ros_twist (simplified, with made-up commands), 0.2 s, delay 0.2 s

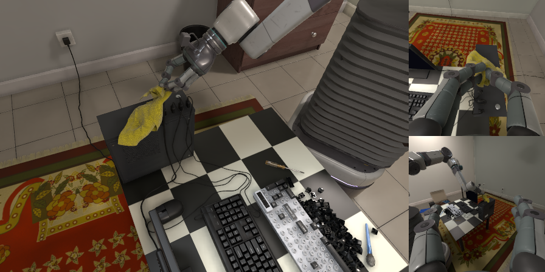R 650 -39 649, -28 96 -7, 96 29 3, 126, tips 0 -75 146, 12 74 147, -12 74 147. L 505 701 378, 41 68 -61, 86 -51 0, 0, tips 0 20 143, 12 7 143, -12 8 143. Camera 170 1085 839, 29 -53 -80, -84 -54 5

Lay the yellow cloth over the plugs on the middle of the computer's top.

right_twist: {linear: {x: 0.000, y: 0.000, z: 0.000}, angular: {x: 0.00, y: 0.00, z: 0.00}}
right_gripper: {position: 0.126}
right_thumb: {thumb_x: 0.000, thumb_y: 0.000, thumb_z: 0.000}
right_index: {index_x: 0.000, index_y: 0.000, index_z: 0.000}
right_middle: {middle_x: 0.000, middle_y: 0.000, middle_z: 0.000}
left_twist: {linear: {x: -0.044, y: -0.049, z: -0.055}, angular: {x: 0.00, y: 0.00, z: 0.00}}
left_gripper: {position: 0.000}
left_thumb: {thumb_x: 0.000, thumb_y: 0.000, thumb_z: 0.000}
left_index: {index_x: 0.000, index_y: 0.000, index_z: 0.000}
left_middle: {middle_x: 0.000, middle_y: 0.000, middle_z: 0.000}
